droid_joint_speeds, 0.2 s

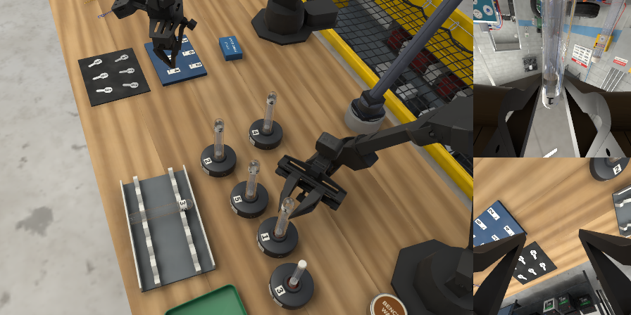R joints 36 43 26 2 111 59, 485 -157 204, -3 1 -100, 39 92 0, 66. L joints 67 28 122 -83 105 149, 356 268 142, 80 58 16, -58 81 0, 22. Camera 575 558 782, -20 -55 -81, -96 29 4

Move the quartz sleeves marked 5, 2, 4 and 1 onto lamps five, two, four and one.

[0.00, 0.00, 0.00, 0.00, 0.00, 0.00, 0.00, 0.00, 0.07, -0.02, 0.02, 0.00, 0.04, 0.72]
